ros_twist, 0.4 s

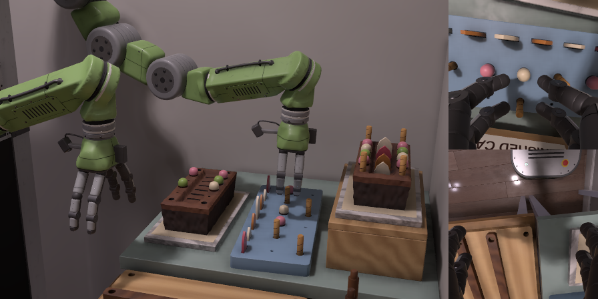R 338 -153 116, 0 0 -100, 0 100 0, 126, tips 18 -74 147, 18 74 147, -18 74 147, -18 -74 147. L 625 143 95, -5 -1 -100, -23 97 0, 31, tips 18 23 146, 18 -23 147, -18 -24 146, -18 24 147. Base. Camera 919 -1035 587, -34 89 -32, 93 36 0

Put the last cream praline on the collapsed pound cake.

right_twist: {linear: {x: 0.000, y: 0.000, z: 0.000}, angular: {x: 0.00, y: 0.00, z: 0.00}}
right_gripper: {position: 0.126}
right_thumb: {thumb_x: 0.000, thumb_y: 0.000, thumb_z: 0.000}
right_index: {index_x: 0.000, index_y: 0.000, index_z: 0.000}
right_middle: {middle_x: 0.000, middle_y: 0.000, middle_z: 0.000}
right_ring: {ring_x: 0.000, ring_y: 0.000, ring_z: 0.000}
left_twist: {linear: {x: 0.014, y: 0.002, z: -0.006}, angular: {x: 0.01, y: -0.06, z: -0.13}}
left_gripper: {position: 0.031}
left_thumb: {thumb_x: 0.000, thumb_y: 0.000, thumb_z: 0.000}
left_index: {index_x: 0.000, index_y: 0.000, index_z: 0.000}
left_middle: {middle_x: 0.000, middle_y: 0.000, middle_z: 0.000}
left_ring: {ring_x: 0.000, ring_y: 0.000, ring_z: 0.000}
cmd_vel: {linear: {x: 0.000, y: 0.000}, angular: {z: 0.000}}
